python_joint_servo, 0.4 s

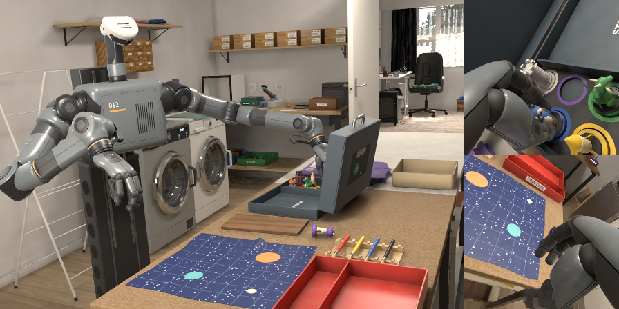R joints 18 49 -9 123 42 -87 26, 561 -298 177, 0 -1 -100, 99 16 0, 46, tips 17 15 123, 26 78 125, 6 78 124, -13 40 67. L joints -15 69 10 88 85 -51 -29, 465 587 46, 1 6 -100, -98 22 1, 16, tips 17 -30 124, 25 -62 125, 6 -62 124, -14 -43 56. Torso joints 637. Base. Camera 1761 -885 546, -77 61 -19, 63 78 -5
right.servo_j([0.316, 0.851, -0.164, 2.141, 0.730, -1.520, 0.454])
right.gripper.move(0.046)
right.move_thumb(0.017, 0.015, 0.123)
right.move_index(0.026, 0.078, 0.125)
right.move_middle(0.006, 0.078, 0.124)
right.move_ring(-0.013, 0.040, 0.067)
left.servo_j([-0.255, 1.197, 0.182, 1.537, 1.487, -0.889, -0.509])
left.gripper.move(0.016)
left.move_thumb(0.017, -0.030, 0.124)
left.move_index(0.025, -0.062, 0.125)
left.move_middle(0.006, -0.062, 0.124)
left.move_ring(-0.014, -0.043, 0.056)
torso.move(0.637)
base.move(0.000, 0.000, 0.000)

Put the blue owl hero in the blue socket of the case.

right.servo_j([0.317, 0.851, -0.165, 2.141, 0.730, -1.520, 0.454])
right.move_ring(-0.013, 0.041, 0.066)
left.servo_j([-0.253, 1.194, 0.178, 1.534, 1.486, -0.887, -0.512])
left.gripper.move(0.001)
left.move_thumb(0.017, -0.035, 0.123)
left.move_index(0.025, -0.058, 0.124)
left.move_middle(0.006, -0.060, 0.124)
left.move_ring(-0.013, -0.043, 0.056)
